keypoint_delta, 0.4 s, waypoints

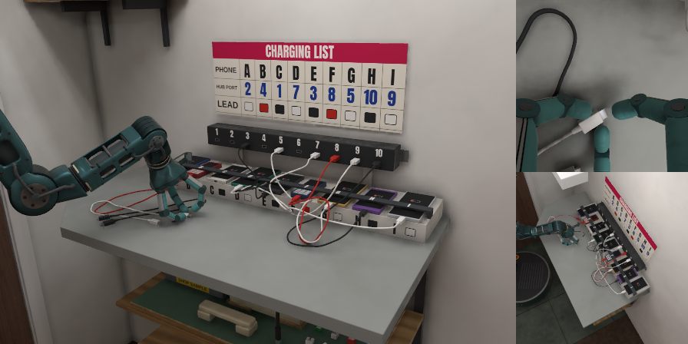R -189 484 1088, 41 91 -3, 40 -21 -89, 26, tips 0 -22 137, 19 11 136, -18 10 136. Base. Camera 491, -1 33 95, 100 3 0

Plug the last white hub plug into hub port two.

R481507507526490485512489490t500501500i500500500m499501500 B500500500
